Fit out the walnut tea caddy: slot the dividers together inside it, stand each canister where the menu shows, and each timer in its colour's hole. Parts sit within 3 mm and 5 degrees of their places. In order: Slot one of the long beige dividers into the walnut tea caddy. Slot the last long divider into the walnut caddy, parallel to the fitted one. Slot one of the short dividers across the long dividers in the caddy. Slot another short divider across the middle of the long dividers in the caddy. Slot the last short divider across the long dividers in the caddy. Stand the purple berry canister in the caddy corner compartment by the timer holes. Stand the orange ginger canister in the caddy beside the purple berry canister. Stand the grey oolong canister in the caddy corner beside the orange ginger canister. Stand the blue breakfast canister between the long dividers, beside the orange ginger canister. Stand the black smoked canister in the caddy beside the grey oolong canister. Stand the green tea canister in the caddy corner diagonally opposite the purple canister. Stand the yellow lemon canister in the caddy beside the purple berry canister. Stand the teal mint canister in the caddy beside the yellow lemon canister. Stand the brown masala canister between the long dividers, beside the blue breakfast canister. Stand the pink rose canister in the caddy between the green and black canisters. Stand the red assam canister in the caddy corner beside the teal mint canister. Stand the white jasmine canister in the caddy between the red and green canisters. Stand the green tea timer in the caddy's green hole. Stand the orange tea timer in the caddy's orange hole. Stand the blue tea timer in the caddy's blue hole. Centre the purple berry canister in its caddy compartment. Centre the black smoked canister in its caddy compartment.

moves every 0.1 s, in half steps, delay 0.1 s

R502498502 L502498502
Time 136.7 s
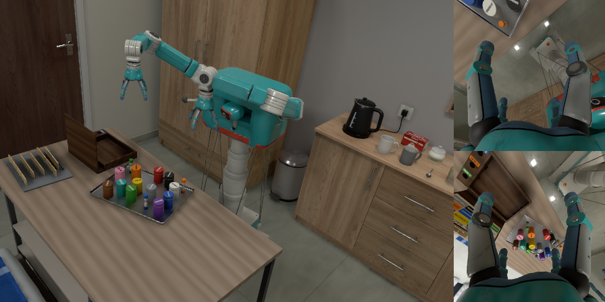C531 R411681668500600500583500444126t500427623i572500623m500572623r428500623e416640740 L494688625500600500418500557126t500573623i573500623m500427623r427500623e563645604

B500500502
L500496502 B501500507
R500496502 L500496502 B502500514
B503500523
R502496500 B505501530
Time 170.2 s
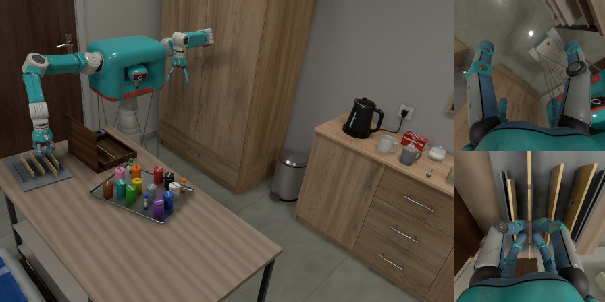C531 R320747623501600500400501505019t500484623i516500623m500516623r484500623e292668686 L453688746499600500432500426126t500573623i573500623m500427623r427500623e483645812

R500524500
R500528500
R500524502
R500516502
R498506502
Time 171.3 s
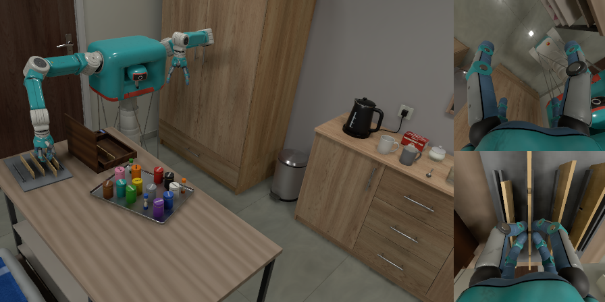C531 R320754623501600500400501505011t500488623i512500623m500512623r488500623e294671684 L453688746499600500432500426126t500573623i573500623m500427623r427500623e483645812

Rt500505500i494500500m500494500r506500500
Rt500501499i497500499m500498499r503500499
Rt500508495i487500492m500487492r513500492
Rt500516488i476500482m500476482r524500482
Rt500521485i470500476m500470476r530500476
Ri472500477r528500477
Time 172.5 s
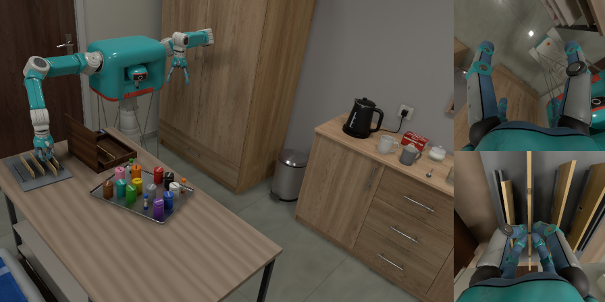C531 R320752623501600500400501505003t500492622i508500622m500508622r492500622e293670685 L453688746499600500432500426126t500573623i573500623m500427623r427500623e483645812

R498446502500498500500
R493438507
R486434518
R470440544
R453454569500498500500
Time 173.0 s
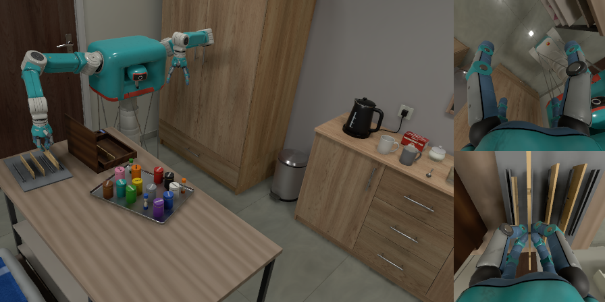C531 R318738626500600499400500504003t500492622i508500622m500508622r492500622e287662691 L453688746499600500432500426126t500573623i573500623m500427623r427500623e483645812

R443470586
R442486595500496498500
R447494600e453454583
R454498605e457460586
R464498608500498500500
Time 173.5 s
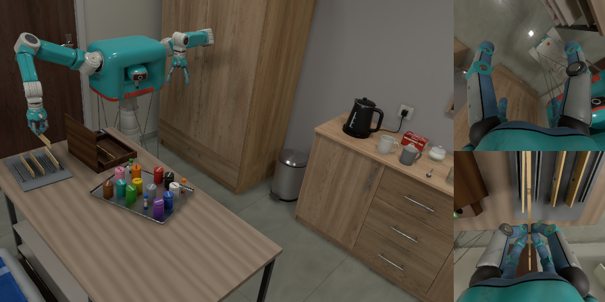C531 R304733650501600499400501502003t500492622i508500622m500508622r492500622e273648713 L453688746499600500432500426126t500573623i573500623m500427623r427500623e483645812

R472498609500496500500
R491498610
R510498608502496498500
R536498600
R562498585500498500500e500484530
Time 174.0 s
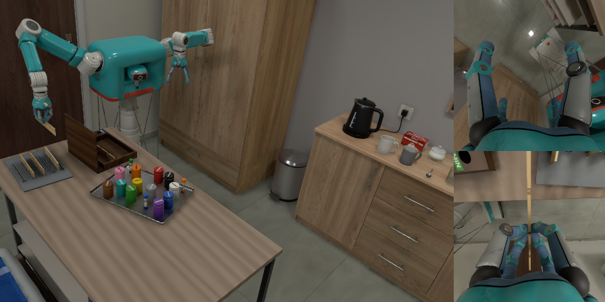C531 R302733678502600499400502499003t500492622i508500622m500508622r492500622e270638733 L453688746499600500432500426126t500573623i573500623m500427623r427500623e483645812

R585498561500496500500e503498494
R600498539e509508458
R607500516500498498500e514520425
R611498499500498498500e519536403
R611498485500496498500
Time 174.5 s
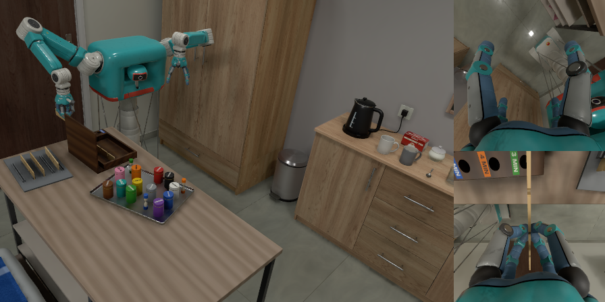C531 R327733690502600498400502496003t500492622i508500622m500508622r492500622e273642720 L453688746499600500432500426126t500573623i573500623m500427623r427500623e483645812

R610498475
R609498467500498498500
R606498462
R601498458500498498500
R599500454498496498500t500518488r528500477
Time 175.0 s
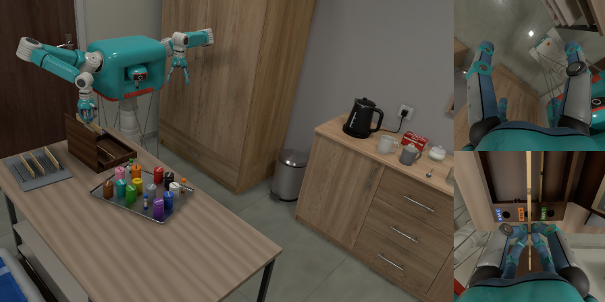C531 R356733682503600498400503494003t500492622i508500622m500508622r492500622e287659692 L453688746499600500432500426126t500573623i573500623m500427623r427500623e483645812

R600504450
R594512451500498500500
R575528458500498500500
R552540469e555536474
R526538484
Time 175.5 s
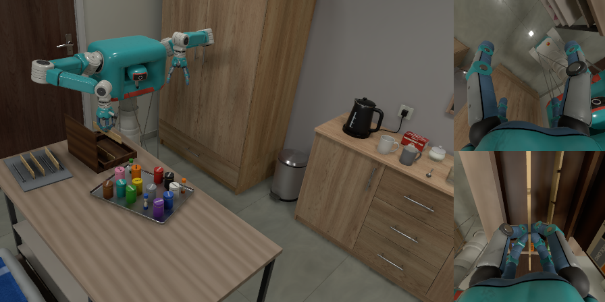C531 R379737670503600498400503492003t500492622i508500622m500508622r492500622e307674678 L453688746499600500432500426126t500573623i573500623m500427623r427500623e483645812

R508526497
R498514502
R498506502
hold
hold
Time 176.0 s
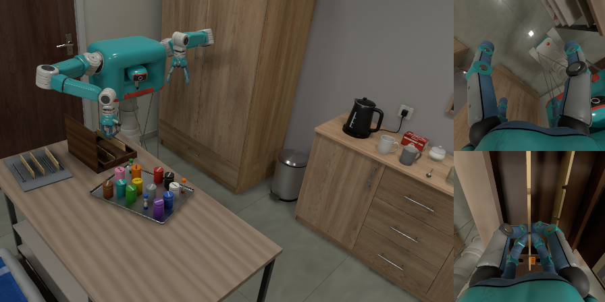C531 R382743669503600498400503491003t500492622i508500622m500508622r492500622e309676677 L453688746499600500432500426126t500573623i573500623m500427623r427500623e483645812

hold
hold
hold
R498498500
hold
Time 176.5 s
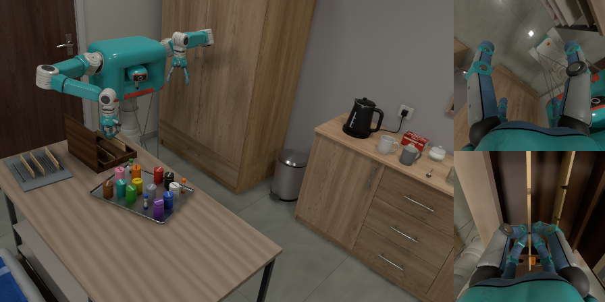C531 R382743669503600498400503492003t500492622i508500622m500508622r492500622e308676677 L453688746499600500432500426126t500573623i573500623m500427623r427500623e483645812

hold
hold
R498502502
R498508502498502500500
R499510504
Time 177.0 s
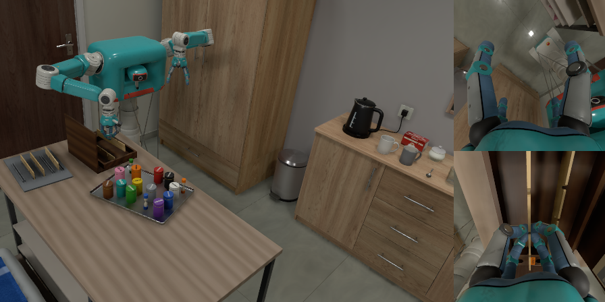C531 R381744669503600498400503492003t500492622i508500622m500508622r492500622e308677677 L453688746499600500432500426126t500573623i573500623m500427623r427500623e483645812

R500508502
R498504498
R496502497
R496502499r529500476
R496506503
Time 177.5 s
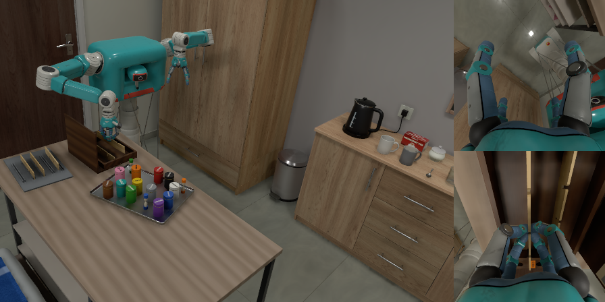C531 R381746668503600497400503492003t500492622i508500622m500508622r492500622e308677677 L453688746499600500432500426126t500573623i573500623m500427623r427500623e483645812

R497508504
R499508504
R499506504
R499502506
R499500504
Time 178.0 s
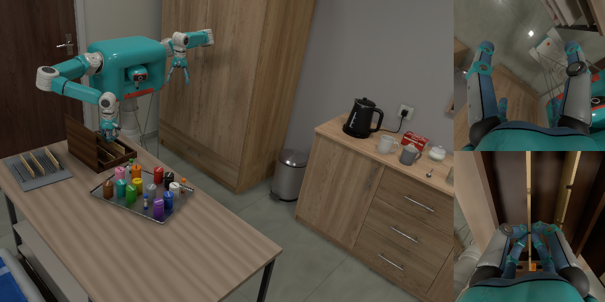C531 R381748669503600497400503492003t500492622i508500622m500508622r492500622e309678677 L453688746499600500432500426126t500573623i573500623m500427623r427500623e483645812

R499502504
R496504503
R496504501
hold
hold
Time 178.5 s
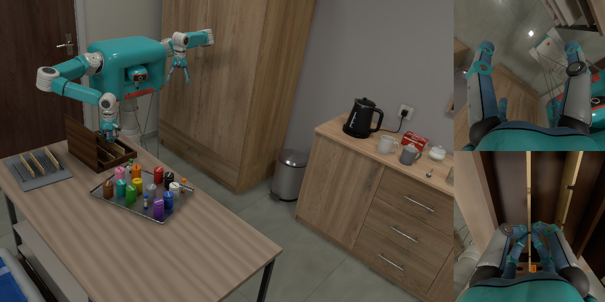C531 R381749669503600497400503492003t500492622i508500622m500508622r492500622e309679677 L453688746499600500432500426126t500573623i573500623m500427623r427500623e483645812

hold
hold
hold
hold
hold
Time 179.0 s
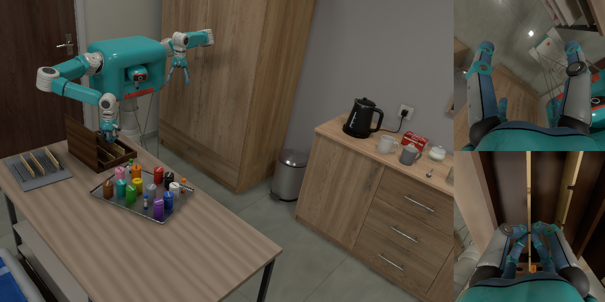C531 R381749669503600497400503492003t500492622i508500622m500508622r492500622e309679677 L453688746499600500432500426126t500573623i573500623m500427623r427500623e483645812

R500508502503498504500
R502518502505498505500
R500522500
R500518500
R498508502
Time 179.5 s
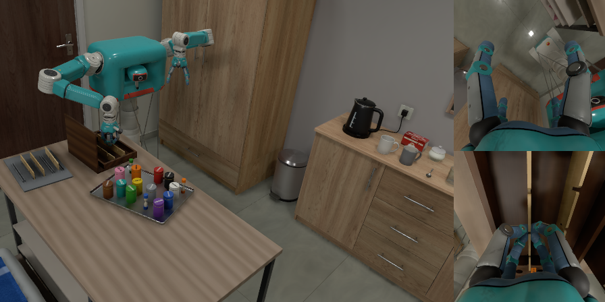C531 R382754669501600499400501492003t500492622i508500622m500508622r492500622e311681676 L453688746499600500432500426126t500573623i573500623m500427623r427500623e483645812

R498500502
hold
hold
Rt500509495i484500491m500485491r516500490
R500498500t500499500i499500500m500499500r501500500
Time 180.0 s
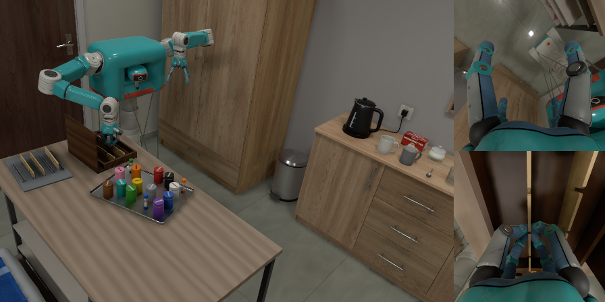C531 R382754669501600499400501492003t500492622i508500622m500508622r492500622e311682676 L453688746499600500432500426126t500573623i573500623m500427623r427500623e483645812

Rt500499500i501500500m500501500r499500500
Rt500498500i502500500m500503500r497500500
Rt500497499i503500499m500503499r497500499
R498496502t500495500i505500500m500505500r494500500
R498486502t500494500i507500500m500506500r493500500
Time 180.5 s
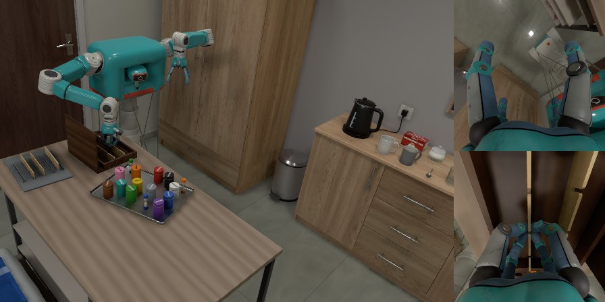C531 R382754669501600499400501492010t500489622i511500622m500511622r489500622e311682676 L453688746499600500432500426126t500573623i573500623m500427623r427500623e483645812

R498476500t500496501
R500482500i503500501m500502501r498500501e494508503
Ri500500501e494530503
Re494540503
R498498500i499500500e496542503
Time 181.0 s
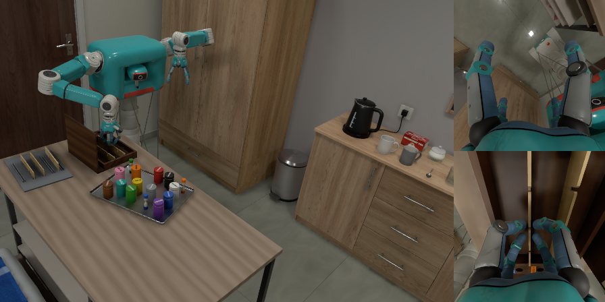C531 R382751669501600499400501492020t500484623i517500624m500516623r483500623e310685677 L453687746500600500432500426126t500573623i573500623m500427623r427500623e483645812

Re495546505
Re497548506
Re499550508
Re501554510
R500498502e504556512
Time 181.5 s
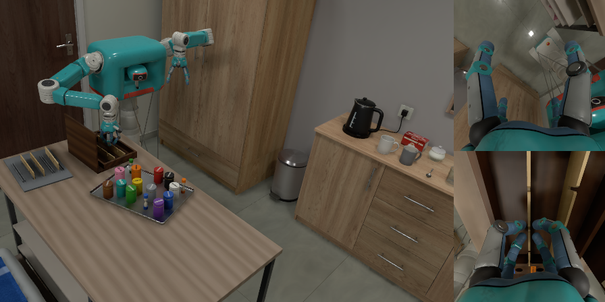C531 R382751669501600499400501492019t500484623i516500623m500516624r484500624e309698679 L453688746499600500432500426126t500573623i573500623m500427623r427500623e483645812

Re508558513
R498494502t500499501i501500500m500501500r499500500e508552513
R495472505500502500500t500499501e500508502
R488446514500506500500t500499500e487458492
R466440531498518500500e463444497
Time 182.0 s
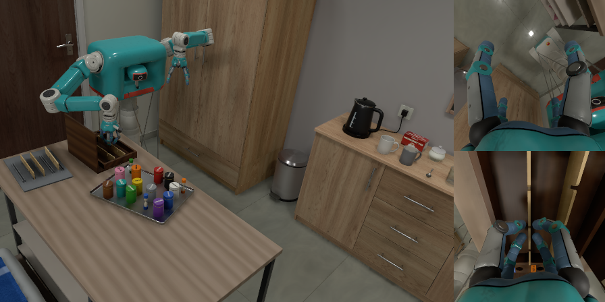C531 R381748669501600499400501493021t500483624i517500623m500517624r483500624e308703680 L453688746499600500432500426126t500573623i573500623m500427623r427500623e483645812

R442452550500528500500e441450510
R425470560500534500500
R421486561500536500500
R423494555500534502500e422456537
R426496548502532502500e425456542
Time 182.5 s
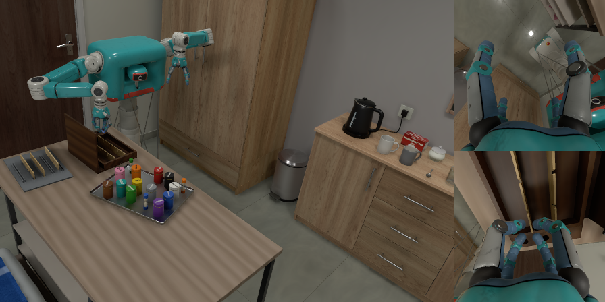C531 R364739683501600498402501520021t500482623i517500623m500517624r483500624e289690686 L453688746499600500432500426126t500573623i573500623m500427623r427500623e483645812

R431498540502528500500e433462545
R434498533500526500500e436484549
R436500531500526500500e440514552
R427498524500528500500e432542568
R412498522502532500500e425556587
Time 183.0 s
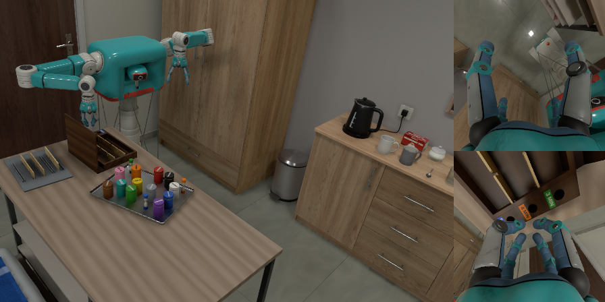C531 R346739692501600499411501545021t500482623i517500623m500517624r483500624e271690701 L453688746499600500432500426126t500573623i573500623m500427623r427500623e483645812

R403498513502536502500e426538597
R400498503500536502500e435526602
R403496485498536502500e448526596
R407496466500536502500e464520577
R420498446500536500500
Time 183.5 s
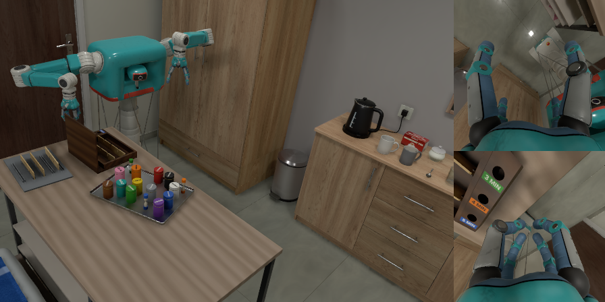C531 R320739692501600499430501572021t500482623i517500623m500517624r483500624e256698726 L453688746499600500432500426126t500573623i573500623m500427623r427500623e483645812

R436498428500538500500
R456498415500538502500
R475498406500536502500
R495498402498536500500
R509498402498536500500
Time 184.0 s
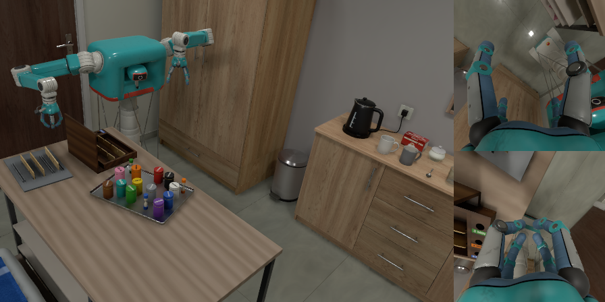C531 R307739671500600500459500591021t500482623i517500623m500517624r483500624e258697720 L453688746499600500432500426126t500573623i573500623m500427623r427500623e483645812

R519498405498536500500
R530496405500536500500
R538498408500536500500
R543502412498536500500
R544512419498532500500
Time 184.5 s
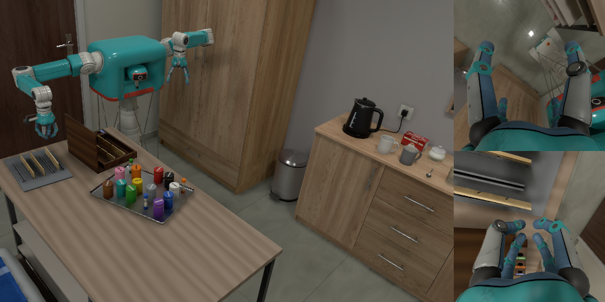C531 R315740645500600501491499600021t500482623i517500623m500517624r483500624e272689700 L453688746500600500432500426126t500573623i573500623m500427623r427500623e483645812

R541522430498524500500e561510445
R530526450498514498500e546526464
R517526476498506498500e524522483
R505518493
R502508500
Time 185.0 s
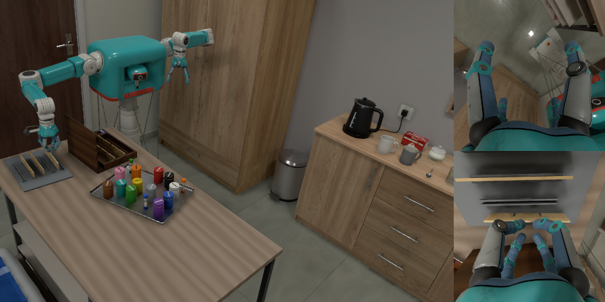C531 R323746631500600500507500600021t500482623i517500623m500517624r483500624e282692692 L453688746499600500432500426126t500573623i573500623m500427623r427500623e483645812

hold
R500498500
hold
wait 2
R500506500
R500514500
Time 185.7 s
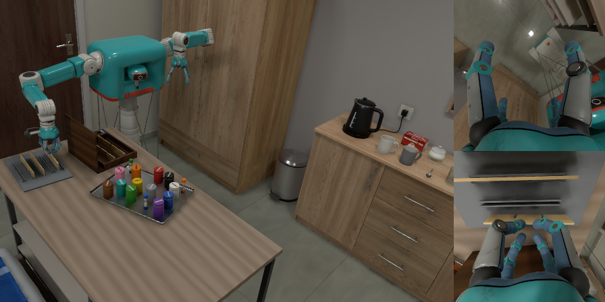C531 R323747631500600499507501600021t500482623i517500623m500517624r483500624e282693692 L453688746499600500432500426126t500573623i573500623m500427623r427500623e483645812

R500524502
R498528502t500504500i495500500m500495500r505500500
R498526500t500505500i494500500m500494500r506500500
R498516500t500505500m500494500r506500500
R500506502t500505500i494500499m500494499r507500499
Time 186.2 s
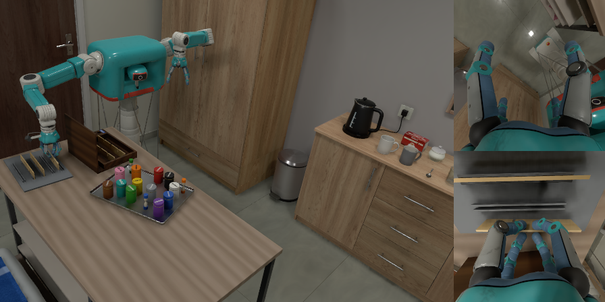C531 R323754631500600499507501600014t500486623i513500624m500513624r487500624e283696692 L453688746499600500432500426126t500573623i573500623m500427623r427500623e483645812

Rt500505500i494500499m500494499r507500499
Rt500505500i498500500m500494500
R498498500t500504497i493500496m500493496r507500496
Rt500512492i481500487m500481487r519500487
Rt500519486i471500478m500472477r528500478e502518502
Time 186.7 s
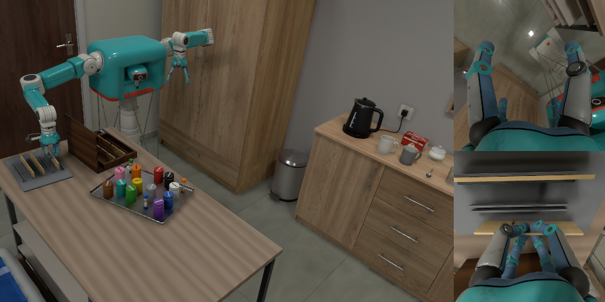C531 R323754631500600499507501600006t500490623i510500623m500509624r491500624e283696692 L453688746499600500432500426126t500573623i573500623m500427623r427500623e483645812

Rt500520485i471500476m500471476r529500476e504532503
Rt500519487i472500478m500472478r528500478e504530503
R500486500
R500472502
R500458500
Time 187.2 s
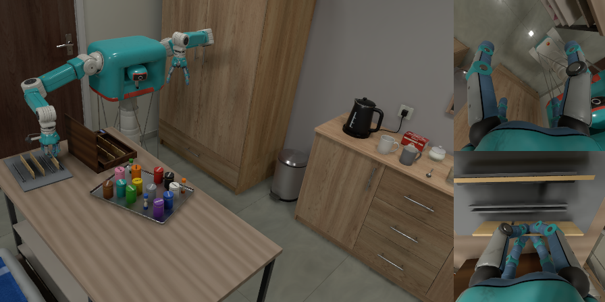C531 R323753631500600499507501600003t500492622i508500622m500508622r493500622e283700692 L453688746499600500432500426126t500573623i573500623m500427623r427500623e483645812

R498448502
R497438504
R489434512502496500500
R470436530502486500500
R451446553500476500500
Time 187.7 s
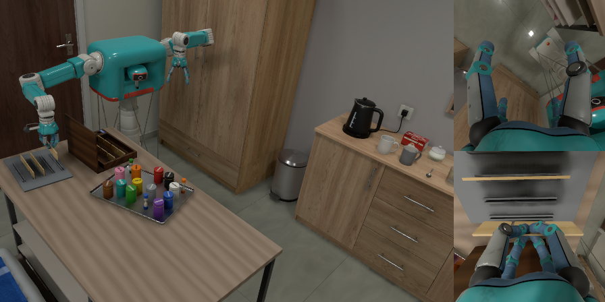C531 R322738633501600500505500600003t500492622i508500622m500508622r493500622e279691694 L453688746499600500432500426126t500573623i573500623m500427623r427500623e483645812

R439464575500468500500
R439482587502466500500e437538571
R442492595502464500500e444558576
R453496599500464500500e448546580
R468498607500464500500e456536579
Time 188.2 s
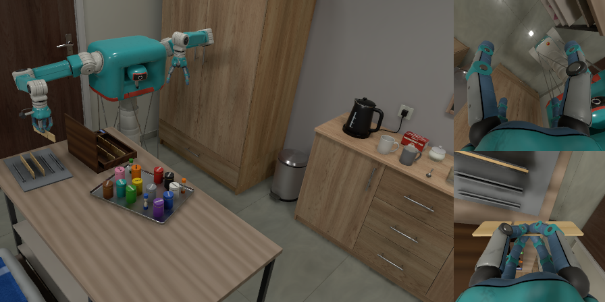C531 R307732654501600500475501597003t500492622i508500622m500508622r493500622e263698713 L453688746499600500432500426126t500573623i573500623m500427623r427500623e483645812

R486498609502466500500
R508498608502466500500
R530498603502464500500
R553498592500464500500
R571500581502464500500
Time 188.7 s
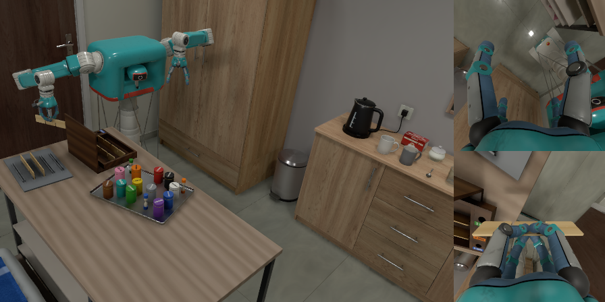C531 R308732682501600499445501583003t500492622i508500622m500508622r493500622e257704727 L453688746499600500432500426126t500573623i573500623m500427623r427500623e483645812

R589500559502464500500
R600498539500464500500
R608498520500464500500
R609498503502464500500t500518488m501472477
R605498488502466500500
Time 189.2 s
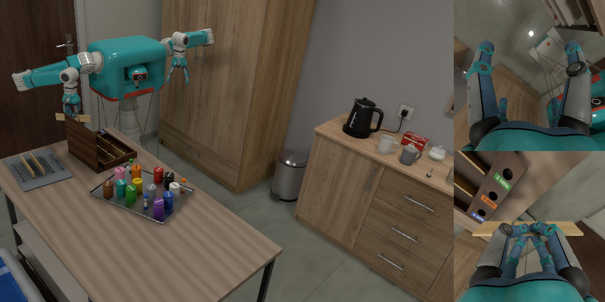C531 R333732694500600500420500560003t500492622i508500622m500508622r493500622e267694706 L453688746500600500432500426126t500573623i573500623m500427623r427500623e483645812

R598498475500468498500
R581496469500474498500e568396438
R559496470500480498500e555410462
R544496470499484496500e541454474
R541496472499486496500e534522471
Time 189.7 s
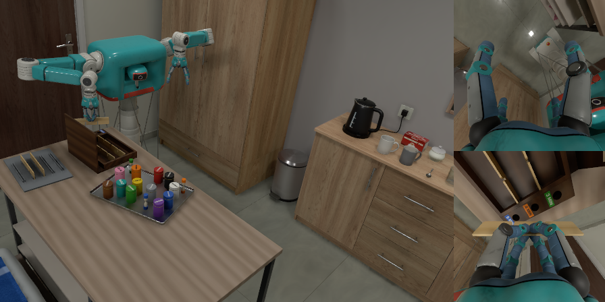C531 R354732688499600500408500539003t500492622i508500622m500508622r493500622e283672691 L453688746499600500432500426126t500573623i573500623m500427623r427500623e483645812

R548496467500484498500e543572460
R564498451500474498500e566588453
R578498435500466500500e584578452
R579500427500464500500
R576496421498466498500
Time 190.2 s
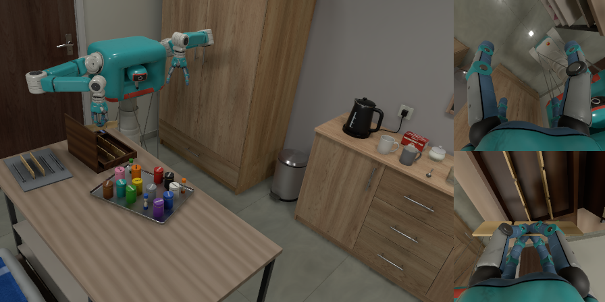C531 R371732675500600501401500516003t500492622i508500622m500508622r493500622e302691680 L453688746499600500432500426126t500573623i573500623m500427623r427500623e483646812

R568504418498466498500
R560514419498468498500e574512482
R546532435500480500500
R528540454
R511536478
